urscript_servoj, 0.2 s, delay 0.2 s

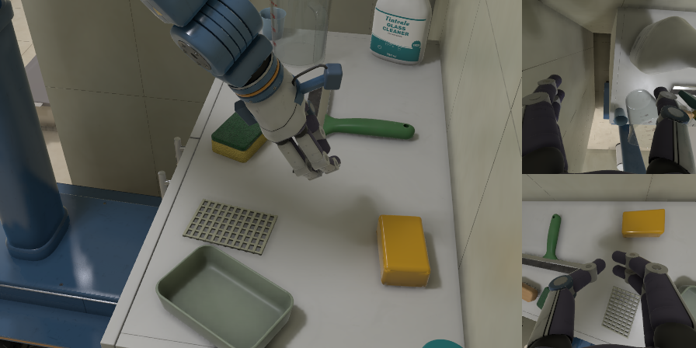R joints 137 41 101 5 -12 41, 608 -356 128, 48 27 -84, 21 -96 -19, 9, tips 0 -14 145, 12 12 146, -12 12 146. L joints 125 0 67 0 -57 90, 659 225 180, 0 0 -100, 0 -100 0, 126, tips 0 75 145, 12 -74 147, -12 -74 147. Torso joints 745. Camera 637 -953 615, -13 74 -66, 98 18 0
servoj([2.3986, 0.7195, 1.7575, 0.0883, -0.2074, 0.7116]) # right
rq_move(237) # right
set_thumb([0.000, -0.014, 0.145]) # right
set_index([0.012, 0.012, 0.146]) # right
set_middle([-0.012, 0.012, 0.146]) # right
servoj([2.1877, -0.0003, 1.1737, 0.0005, -0.9975, 1.5699]) # left
rq_move(0) # left
set_thumb([0.000, 0.075, 0.145]) # left
set_index([0.012, -0.074, 0.147]) # left
set_middle([-0.012, -0.074, 0.147]) # left
set_torso([0.745])

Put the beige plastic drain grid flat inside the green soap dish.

servoj([2.2978, 0.5569, 1.6276, -0.2615, -0.5454, 0.2959]) # right
rq_move(236) # right
set_thumb([0.000, -0.013, 0.145]) # right
set_index([0.012, 0.013, 0.147]) # right
set_middle([-0.012, 0.013, 0.147]) # right
servoj([2.1855, -0.0002, 1.1698, 0.0009, -1.0005, 1.5697]) # left
